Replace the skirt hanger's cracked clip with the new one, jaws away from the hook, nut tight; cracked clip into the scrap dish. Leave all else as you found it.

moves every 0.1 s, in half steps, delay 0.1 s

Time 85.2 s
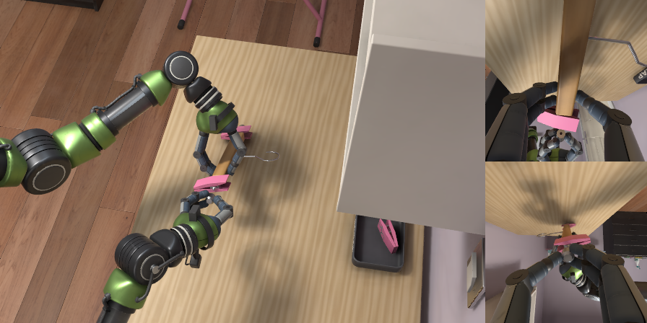C556 R473783418518548586402511514009t500486644i512513646m488512646e406792304 L477796445506581442598485490022t500520645i512482646m488481646e388762427

R500506512502500498500
hold
R498500500
hold
hold
hold
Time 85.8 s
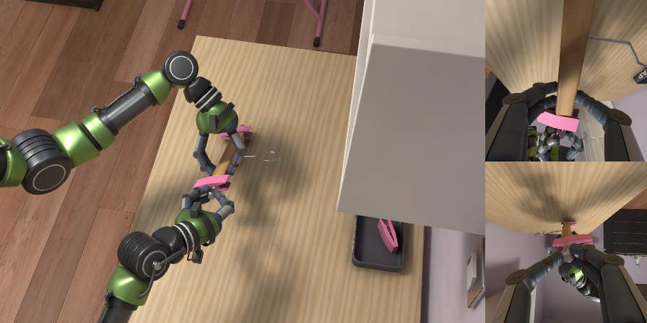C556 R473784421518546587402512514009t500486644i512513646m488512646e406792305 L477796445506581442598485490022t500520645i512482646m488481646e388762427

hold
R498502502500500502500
R498504504502500502500
R500506508
R500504510
R500504510
R500504510
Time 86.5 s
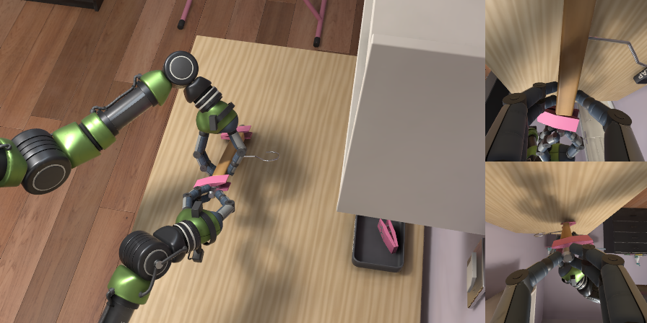C556 R473785423518546587402511514009t500486644i512513646m488512646e407792306 L477796445506581442598485490022t500520645i512482646m488481646e388762427

R502504510
R502504510
hold
hold
R498500500
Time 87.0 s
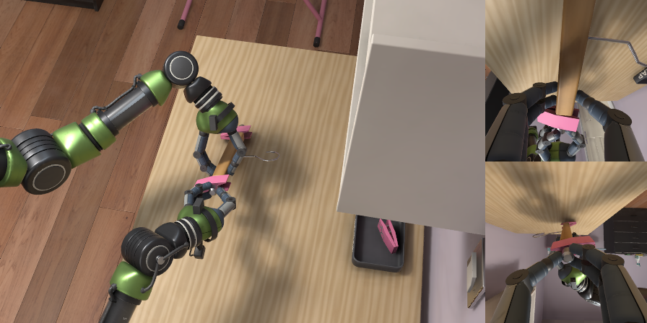C556 R474786425518546587402511515009t500486644i512513646m488512646e407792307 L477796445506581442598485490022t500520645i512481646m488481646e388762427

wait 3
R498500500504510520500t500509497i500492497m500493498
R498500498508522544500t500510496i500491496m500492497
R498500498516540576500
R498502498521552600500t500510496i500491496
R498502498525562616500
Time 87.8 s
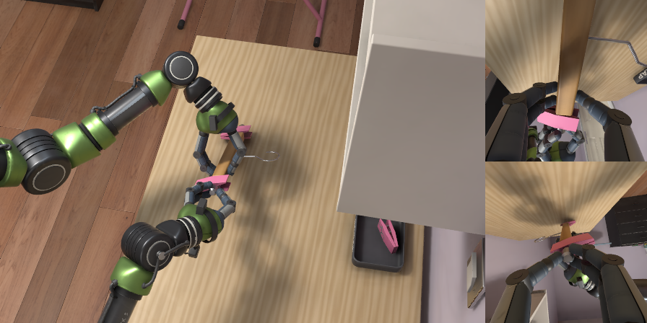C556 R474787425517546587405483528008t500487644i512513646m488512646e410791312 L477796445506581442598485490022t500520645i512481646m488481646e388762427

R496502498525564622500
R496500498525564622500
R494500498523564624500
R494500498525564624500
R494500500525564624500
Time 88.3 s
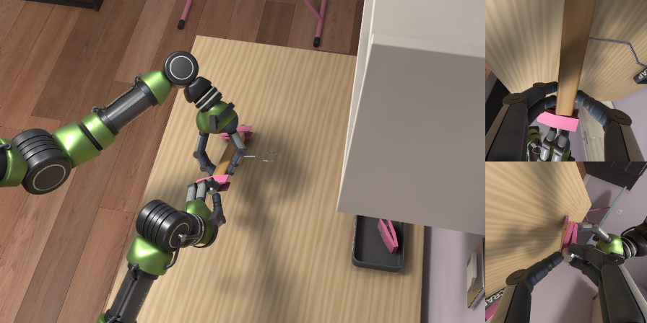C556 R473787425518545587462421548008t500487644i512513646m488512646e416790320 L477796445506581442598485490022t500520645i512482646m488481646e388762427

R496498500525564622500
R496498500525564624500
R496496500525564624500
R496496500527564624500
R496496500527564624500
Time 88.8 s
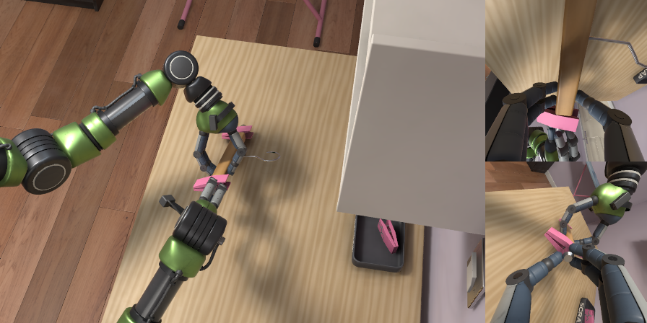C556 R473787425518546587557423529008t500487644i512513646m488511646e423788323 L477796446506581442598485490022t500520645i512482646m488481646e388762427

R496496500527564624500
R496496500527564624500
R496494500527564624500
R498494500527564624500
R498494500527566622500
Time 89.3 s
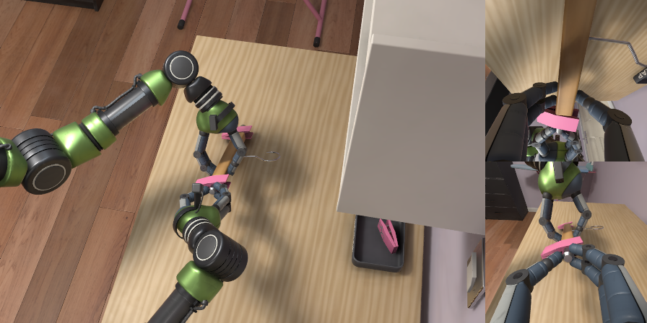C556 R472786425518547587597506477008t500487644i512513645m488511646e419790316 L477795445506581442598485490022t500520645i512482646m488481646e388762427

R500496500527566622500
R500496500527566622500
R502496498529566622500
R502498498527566620500
R502498498525560608500
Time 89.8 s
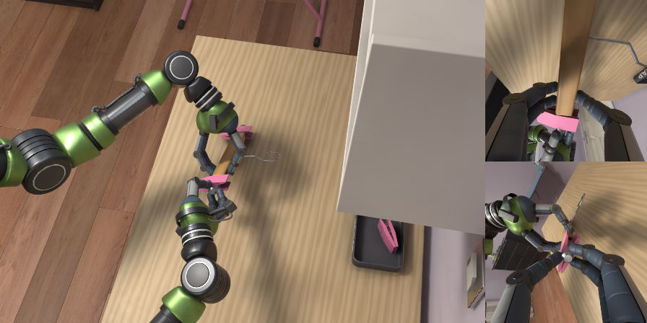C556 R473786425517547587547573451008t500487644i512513645m488512646e411792309 L477795445506581442598485490022t500520645i512482646m488481646e388762427

R502498498521554596500
R502498498519546582500
R500498498514532556500
hold
R498496500504506510500
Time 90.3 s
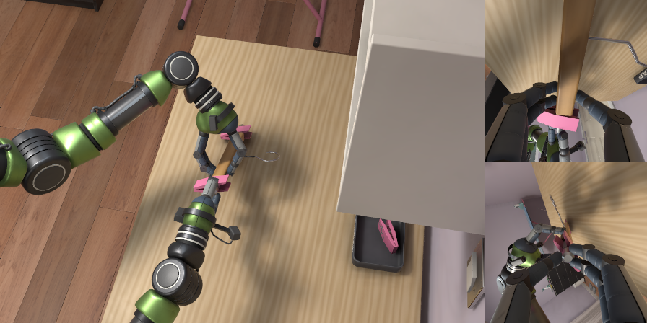C556 R473786425517547587472587459008t500487644i512513645m488511646e406792303 L477796445506581442598485490022t500520645i512482646m488481646e388762427

hold
hold
hold
hold
R498498498500498496500t500505498i500495498m500496498
R498498498498494490500t500499500i500499500m500499500
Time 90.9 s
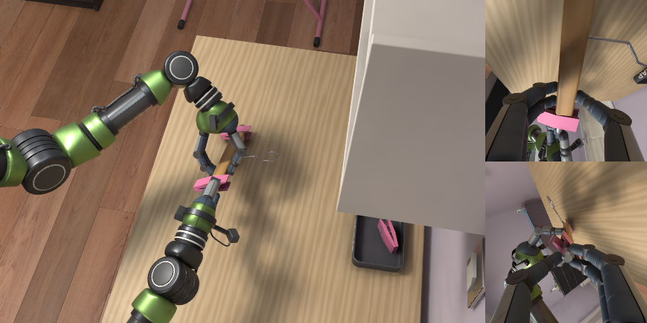C556 R473786425518546587467586461008t500487644i512513646m488511646e405792303 L477795445506581442598485490022t500520645i512482646m488481646e388762427

R498500498494486476500t500498500i500501500m500501500
R498500498490476456500t500497500i500503500m500503500
R498498500486462428500t500497500i500503500m500504500
R496496500481448402500m500503500
R496496500477438386500t500499500m500503500
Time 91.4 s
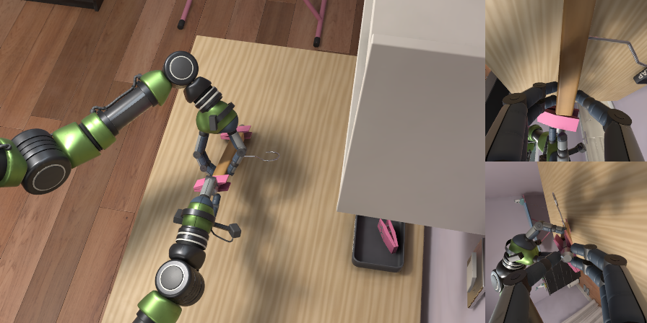C556 R473786425517547587491588454015t500483644i512516646m488514646e406792304 L477796445506581442598485490022t500520645i512482646m488481646e388762427

R496498498475436380500m500503500
R496500498475434378500t500499500i500501500
R496502498473434378500
R496502496473432378500
R496502496473434378500t500499501
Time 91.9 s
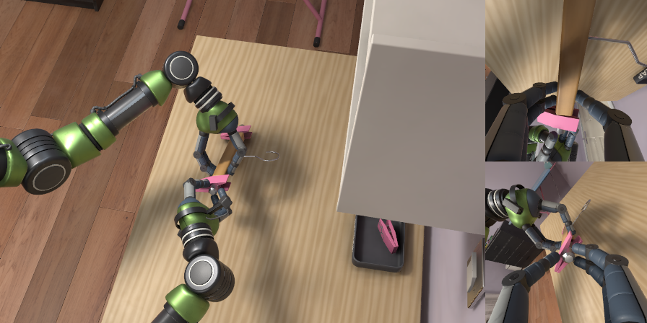C556 R473786425518546587576550458019t500482644i512518646m488518647e415791312 L477796445506581442598485490022t500520645i512482646m488481646e388762427

R496502496473434378500t500499501i500501501m500501500
R496502496473434378500t500499501
R498500496471434378500
R498500498471434378500
R500500498471436378500
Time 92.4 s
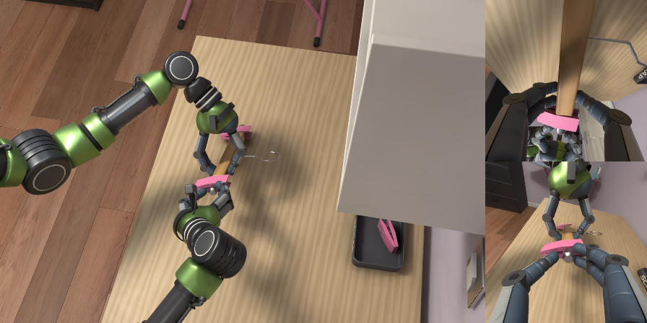C556 R472787425518545587593464499021t500480645i512519647m488519647e422789320 L477796445506581442598485490022t500520645i512482646m488481646e388762427

R500500498473436378500
R502500496473436378500
R502500496473436378500
R502500496471436378500
R502500498471436378500
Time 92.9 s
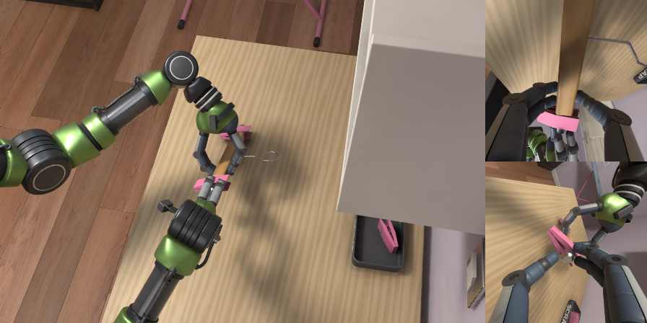C556 R473787425517545588524412541021t500480646i512519647m488519647e421788323 L477796445506581442598485490022t500520645i512482646m488481646e388762427

R502498498473436376500
R502496498473436376500
R500496498473436376500
R500496498473436376500
R500496498475436376500
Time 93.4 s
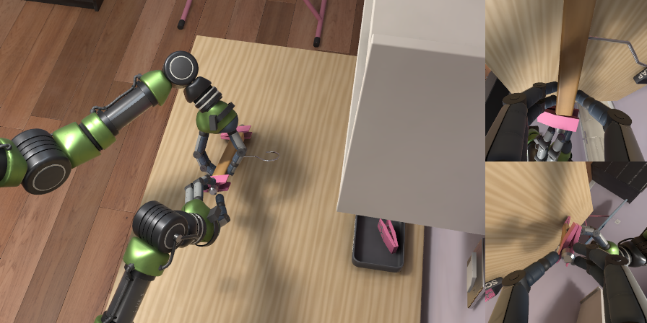C556 R474787425517546587425449542021t500480646i512519647m488519647e412791315 L477796445506581442598485490022t500520645i512482646m488481646e388762427

R500496498477438382500
R498496498483456416500
R498498498492476454500
hold
hold
